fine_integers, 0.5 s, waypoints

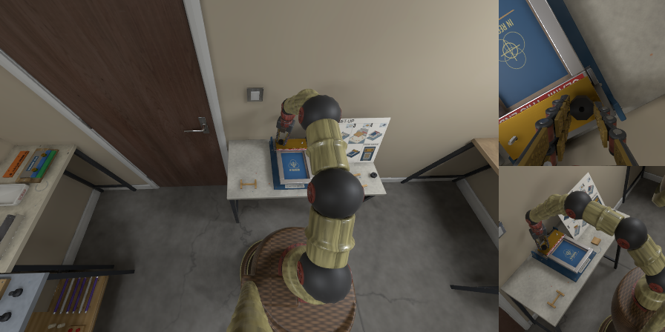R 749 22 978, 0 -1 -100, 38 93 -1, 35. Base. Camera 48 195 1895, 48 2 -88, 5 -100 0
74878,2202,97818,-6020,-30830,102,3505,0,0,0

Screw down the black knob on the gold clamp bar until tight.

74906,2272,97853,-8823,-30133,123,2476,-2,15,3
